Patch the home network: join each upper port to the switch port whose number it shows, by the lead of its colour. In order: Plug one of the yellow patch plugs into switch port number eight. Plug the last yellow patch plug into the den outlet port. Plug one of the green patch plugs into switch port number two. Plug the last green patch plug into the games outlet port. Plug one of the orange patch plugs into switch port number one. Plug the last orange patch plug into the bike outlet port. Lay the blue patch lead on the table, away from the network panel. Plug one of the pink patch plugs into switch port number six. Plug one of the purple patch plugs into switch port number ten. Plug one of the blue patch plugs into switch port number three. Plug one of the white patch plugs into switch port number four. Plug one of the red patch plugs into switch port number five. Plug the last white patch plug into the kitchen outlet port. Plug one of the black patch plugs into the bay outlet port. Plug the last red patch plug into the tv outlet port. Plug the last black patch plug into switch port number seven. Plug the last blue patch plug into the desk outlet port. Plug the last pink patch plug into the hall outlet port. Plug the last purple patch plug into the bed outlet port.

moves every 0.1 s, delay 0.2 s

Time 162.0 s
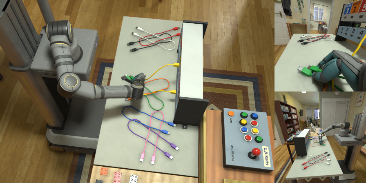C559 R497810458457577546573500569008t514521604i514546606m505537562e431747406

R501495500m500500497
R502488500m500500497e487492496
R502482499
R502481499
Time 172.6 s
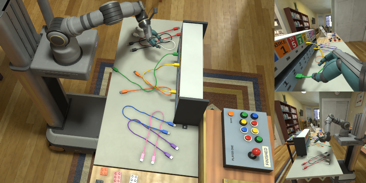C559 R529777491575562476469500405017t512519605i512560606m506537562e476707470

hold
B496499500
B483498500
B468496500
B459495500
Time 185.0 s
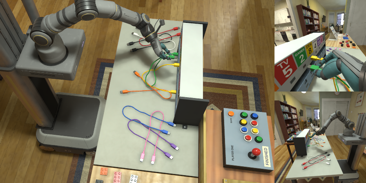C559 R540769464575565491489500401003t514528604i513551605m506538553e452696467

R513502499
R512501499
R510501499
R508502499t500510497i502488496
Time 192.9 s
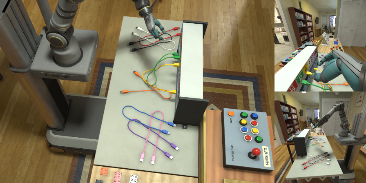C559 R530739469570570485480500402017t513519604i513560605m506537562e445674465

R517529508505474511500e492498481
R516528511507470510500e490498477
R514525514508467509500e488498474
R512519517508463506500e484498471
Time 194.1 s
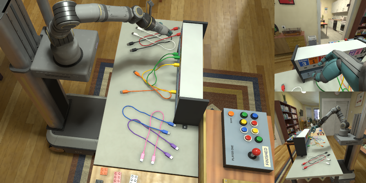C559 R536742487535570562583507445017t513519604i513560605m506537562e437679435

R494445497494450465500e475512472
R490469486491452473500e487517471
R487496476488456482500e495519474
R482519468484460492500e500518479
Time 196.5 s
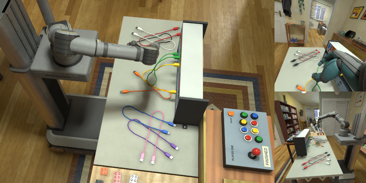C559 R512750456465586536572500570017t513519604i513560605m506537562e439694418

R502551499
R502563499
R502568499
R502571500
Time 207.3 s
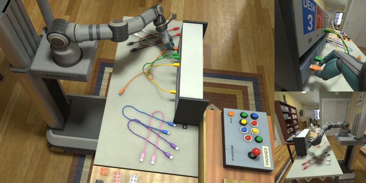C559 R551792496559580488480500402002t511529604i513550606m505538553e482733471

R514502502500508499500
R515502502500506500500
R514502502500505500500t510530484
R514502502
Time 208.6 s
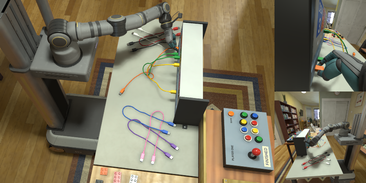C559 R554791497557580481468500405000t503535601i513553606m505538552e481738482

R500503501t500499500i500501500
Rt500498500i500501500
R501501501t500498500i500501500
R499497502t501494500i500504499m500500501
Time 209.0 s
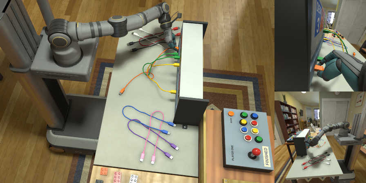C559 R554792497557580481469500405002t503532601i513556607m505538552e481736480

R496492503t505489502i500506499m500500502
R489483504t507489503i500504499m500498506
R481474505t507492502i500501499m500499507e502466480
R470464505m500499506e499451476
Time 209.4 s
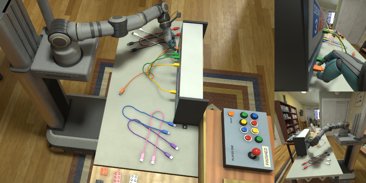C559 R552790498557580481469500405011t506525602i513560606m505538554e482734478

R461457505i500499500m500501505e494438479
R454454504500502501500t502499500m500500502e488433484
R452456500500504501500m500500502e482432490
R455468494500510502500t501499501m500500501e480442496
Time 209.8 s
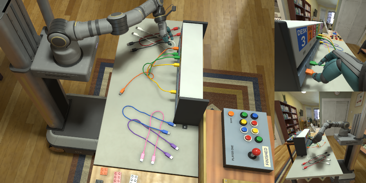C559 R542778500558579482470501405016t512520604i513560605m505536561e481719472

R460483486500518503500e482456500
R466500478501526503500e487471503
R471511473502532503500e493485500
R474517470502536503500
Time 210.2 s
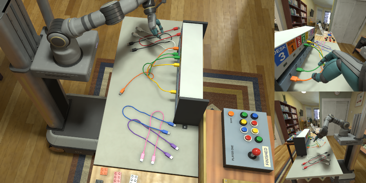C559 R526768497553580474456500410017t513519605i513560605m505536562e476705472

R475520468503537503500
R476520467503537503500
R476521467503536503500
R476521467503536503500
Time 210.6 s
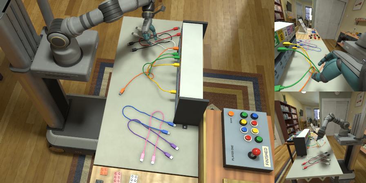C559 R518773488540582460428501431017t513519605i513560605m505536562e477706469

R476521467503536503500
R476521466503536502500
R477521465504537502500
R477521466504536501500
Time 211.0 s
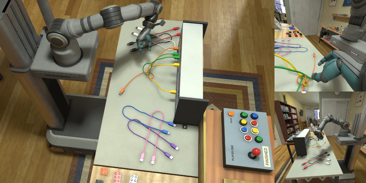C559 R509779477520585450407500464017t513519605i513560605m505536562e477708461

R477521466504536501500
R476521466503536500500
R476521465504536500500
R477522465504535499500e479494454
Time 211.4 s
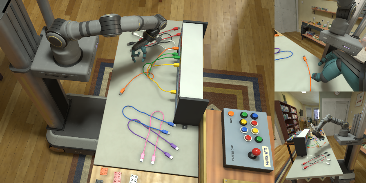C559 R500785466499587450400500503017t513519605i513560605m505536562e475709450

R479523467503532499500
R484525474503525499500
R489526482502518500500
R495523491
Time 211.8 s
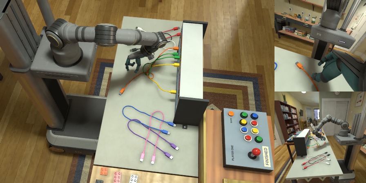C559 R492792456482588457408501540017t513519605i513560605m505536562e471710437

R499518496
R501512498
hold
hold
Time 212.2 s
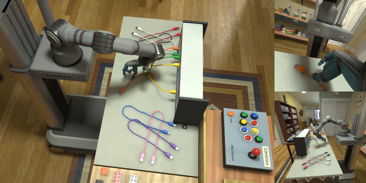C559 R489799453477589461414500551017t513519605i513560605m505536562e470713435

hold
hold
R499505494t500502500i500498500
R495510488t500507499i500494499m500500499
R490517479500501500500t500503500i500497500m500501500
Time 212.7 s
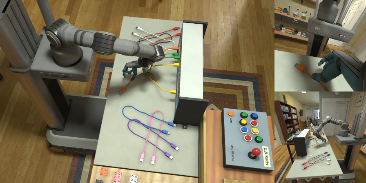C559 R489799453477589461414500550017t513519605i513560605m505536562e470713434

R486523473t500503499i500497499m500501500
R486526473t501506499i501494499m500500499
R489525477t500499500i500500501m500500501
R493521484i500501501
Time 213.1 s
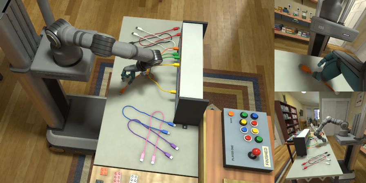C559 R485804446477589461414500551011t513523604i513556605m505537562e468715431

R497516490m500500501
R499511495
hold
hold
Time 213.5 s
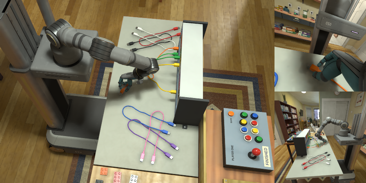C559 R482810441477589461414500551012t513522604i513556606m505537563e468717429

Rt500503500i500496500
Rt500505500i500494500
Ri500494500
Rt500505500i501493500
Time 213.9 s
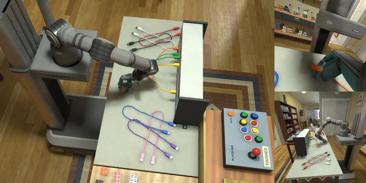C559 R482811441477589461414500551009t513524604i513554606m505537562e468717429

Rt500504500i501493500
Rt500503499i501495498
Rt500507497i501491496m500500498
Rt501511496i502488495m500500497
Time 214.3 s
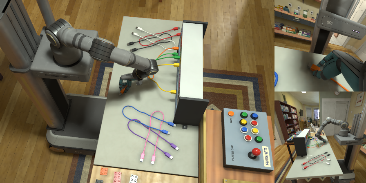C559 R482811441477589461414500551005t513526605i514550607m505537562e468717429

R502501499t501508498i501492497
R502494500t500505499i500496499m500500497
R502487500m500500497
R502481500
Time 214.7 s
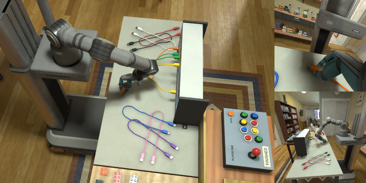C559 R482811441477589461414500551005t513526604i513549605m505537559e468717429

R502481499t501505499m500500497
R502486499
hold
hold
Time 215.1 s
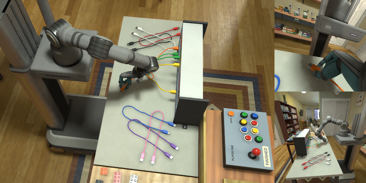C559 R482805441477589461414500551005t513526604i513550606m505537556e466712429

hold
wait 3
R502496500500499500500
R504490502500497500500
R509482507501492500500
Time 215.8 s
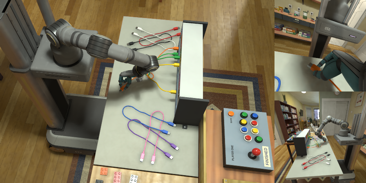C559 R482804441477589461414500551005t513526604i513550606m506537556e466712429

R514478512501485500500
R520476519501478500500
R525477524500472500500
R528478527500468500500
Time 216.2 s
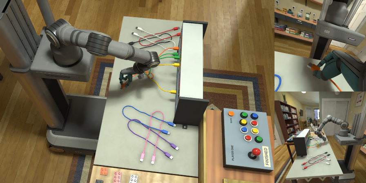C559 R485797444482589459408500539005t513526604i513550606m506537556e467708432

R530479528501467500500e506486524
R530479528501466500500e504486523
R530479528501466500500e503487522
R530479528501466500500
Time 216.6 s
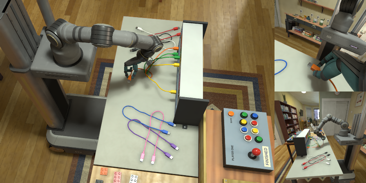C559 R493790452496590456400500509005t513526604i513550606m506537556e471706441

R530479528501466500500
R530479528501466500500
R530479527501466500500
R530479527501466500500
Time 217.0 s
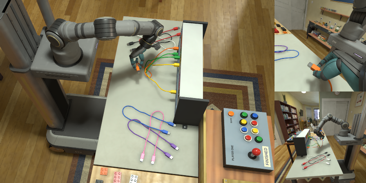C559 R503783461512590458404500472005t513526604i513550606m506537556e473704449

R531479527500466500500
R531479527500466500500
R531479527500466501500
R530479527501466501500
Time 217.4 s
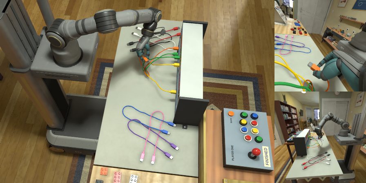C559 R514775471528590468424500435005t513526604i513550606m506537556e473701455

R530479527501466501500
R531481526501466500500
R531484526500466500500e492487502
R532491524500469500500
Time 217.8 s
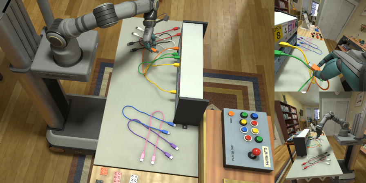C559 R522769478536591479449500414005t513526604i513550606m506537556e471698459

R534499520500473501500t500506498i501494498
R535508513500481500500t500507498i501493498
R535513506501488500500t500506498i501494498m500500499
R533512501t500507498i501493498
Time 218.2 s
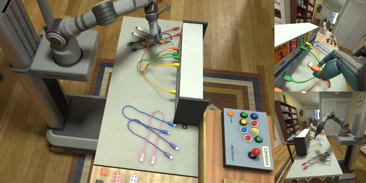C559 R532766486540591491480499402005t513526604i513550606m506537556e472699460

R530508498501497500500t501508498i502492497m500500498
R523505498t501507498i501493498
R517503498t501506498i501494498
R511502499t501505499i500496499m500500501
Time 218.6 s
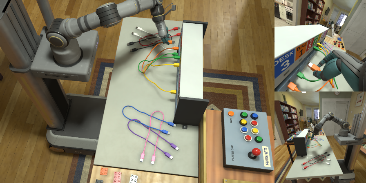C559 R542769487540591495488500401004t513526604i514549605m506537554e475703462

hold
hold
Rm500500501
hold
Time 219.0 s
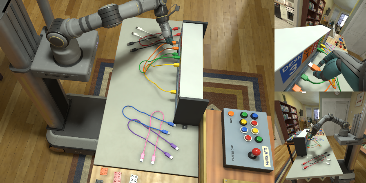C559 R545769486541591495488500401005t513526604i513550606m506537555e476704463

hold
R504503499
R507505498
R509505498
R511504498
R511502498
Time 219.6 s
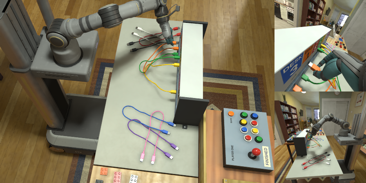C559 R546770486541591495488500401005t513526604i513550606m506537555e476705463

R510501499
R508501499
hold
Ri501494498
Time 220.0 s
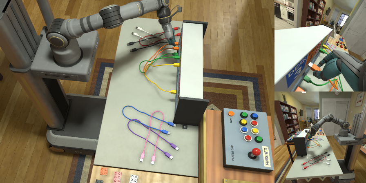C559 R548770486540591495488500401005t512526604i513550606m506537555e477707464

Rt502506499i501493498
Rt502508498i501492497m500500499
Rt503509497i502491497
Rt503513496i502487495
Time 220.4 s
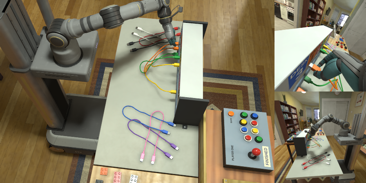C559 R548770486540591495488500401004t512527604i513550606m506537555e477707464

R505500501500503500500t504523491i504478490
R507498502500506500500t506532484i507469482
R509498502500508500500m500501499
R510498502500508500500i507468481
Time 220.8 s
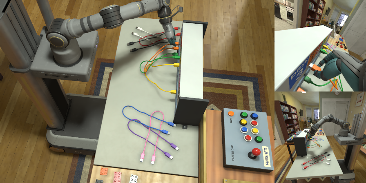C559 R549770486540591494486500401002t511528604i513550605m506537554e477708466

R511499502500508500500
R511500502500508499500m500500499
R513500501500508499500
R514501501500507499500
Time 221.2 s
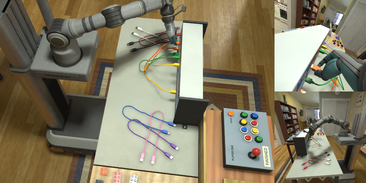C559 R550769486539591491477500403002t510529603i513550605m506538554e479711470

R515501502500506499500
R514502502
R514501502501502499500t511529485
R515501502
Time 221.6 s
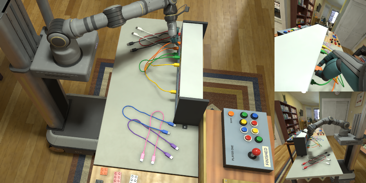C559 R552769486539591487470500405001t507531603i513551606m506538553e480715474

R515501502t509528486i507466480
R513501502500500499500
hold
hold
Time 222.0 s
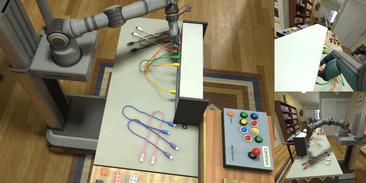C559 R554769486539591488469500405000t503533601i513552606m506538553e480717476

hold
R505502502t511522490i506469484
R501502502t505510497i502486495
R501502502t500499500i500501500
R501502502t500499500
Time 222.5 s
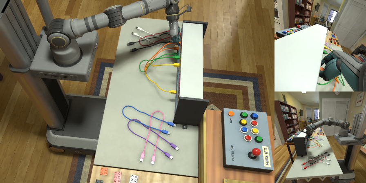C559 R554769486539591487468500405000t503533601i513552606m506538553e480717476

R501501502t500498500i500501500
Rt500498500i500501500
R500497502t501495500i500503499
R497493501t505490502i500506499m500500503
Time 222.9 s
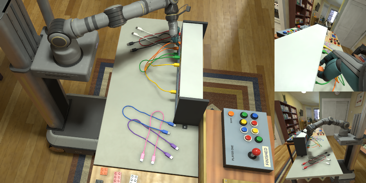C559 R553769487540591487469500405003t503531601i513556606m506538553e480715475

R489486500t507490502i500505498m500500505
R479482496t507492502i500503499
R467483486500500499500t505496502i500500499m500500505
R458489473499501498500t504498501i500499501m500499504
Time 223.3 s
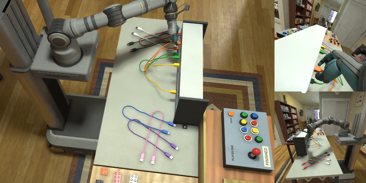C559 R551766487540591487469500405014t508522603i513561605m506538556e478711472

R454496456499501497500m500499504e468450447
R457501442498501497500
R467504430498501496500i500499500
R478505424498501495500
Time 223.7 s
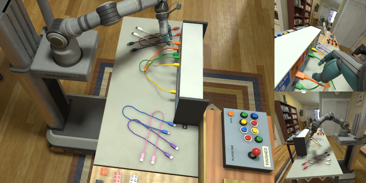C559 R537762478543589487469501405017t512519604i513560606m506537561e471697457

R486505419498501495500
R489505417498500495500e456473467
R490505416498500495500e456476471
R491507417498500494500e458480475
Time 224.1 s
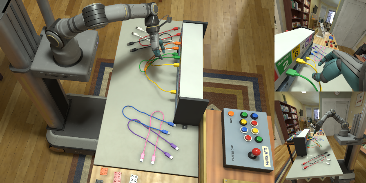C559 R530762454548586484468500405016t512519604i513560605m506537562e459688444

R492512418498501494500e463485479
R492520420498501494500e470491479
R492530424498501495500e478499478
R493539428498500495500e486508475
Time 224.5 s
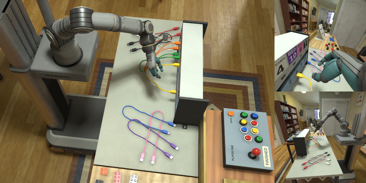C559 R526765428553583482468500405016t513519604i513560605m506537562e450686436

R494549433498500495500e492517473
R495555436499500495500e496524471
R497558440499500495500e499530471
R498557445499500496500e501533473
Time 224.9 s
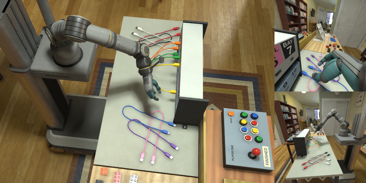C559 R524777405558579480468500405016t513519604i513560605m506537562e449692426

R500552457499500497500e502532478
R501546470499500498500
R502534483
R502523492499500499500
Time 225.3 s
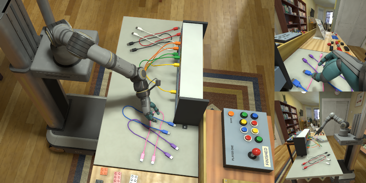C559 R522794388561577480468500405016t513519604i513560605m506537562e451705419

R501513497
hold
hold
hold
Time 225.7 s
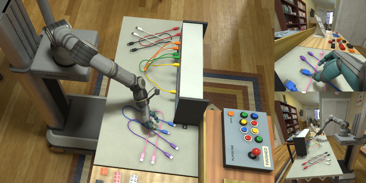C559 R522801385561576479468500405016t513519604i513560605m506537562e453709417

hold
R507505498t500501500i500498500
R512509496t501506499i501494499m500500499
R521516493t500501500i500498500m499500501
R526520492t500505499i500495499m499500500
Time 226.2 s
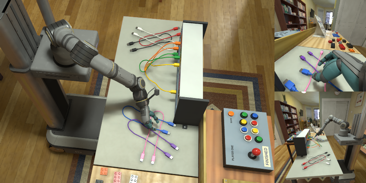C559 R523801385562576479468500405015t513520604i513559605m506537562e454710417

R526523492t500499500i500501500m500500501
R521523493t500502500i500497500
R515519495t500499501i500502501
R510515497
